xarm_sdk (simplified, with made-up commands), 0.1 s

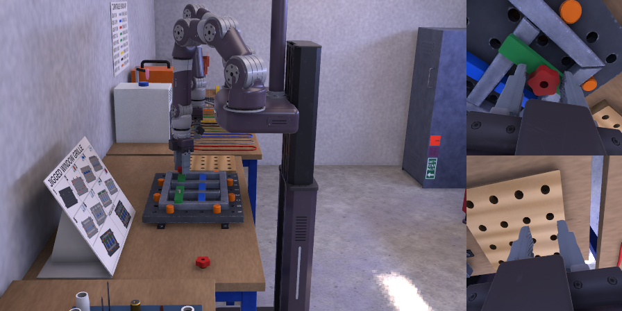R 224 -411 127, 0 0 -100, 0 -100 0, 35. L 270 -58 89, 0 0 -100, 51 -86 0, 47. Base. Camera 161 1751 692, -4 -96 -29, -100 4 2
right.set_servo_cartesian([223.8, -410.7, 126.7, -180.0, 0.0, 0.3])
right.set_gripper_position(313)
left.set_servo_cartesian([270.2, -57.9, 88.7, -180.0, -0.2, 30.8])
left.set_gripper_position(423)
base.move(0.0, 0.0, 0.0)

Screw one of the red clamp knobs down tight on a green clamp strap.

right.set_servo_cartesian([223.6, -410.7, 126.7, -180.0, 0.1, 0.2])
left.set_servo_cartesian([270.4, -58.0, 88.9, -180.4, -0.1, 58.8])
base.move(-0.1, 0.0, 0.0)
